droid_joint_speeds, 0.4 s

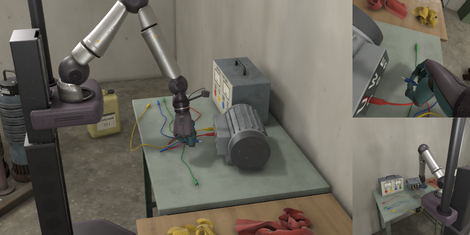R joints -4 45 -22 111 -15 17 119, 488 -160 70, 34 21 -92, -31 -89 -33, 1, tips 19 35 106, 19 55 108, 7 46 62, -10 44 56, -22 43 50. Torso joints 754. Base. Camera 140 -1697 1010, 16 87 -46, 98 -19 -2

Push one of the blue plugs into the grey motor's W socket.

[0.16, 0.07, 0.18, -0.13, -0.02, -0.07, -0.20, 1.00, 0.000, 0.000, 0.000, 0.000, 0.000, 0.000, 0.000, 0.000, 0.000, 0.000, 0.000, 0.000, 0.000, 0.000, 0.000, 0.000, 0.000, 0.000, 0.000]
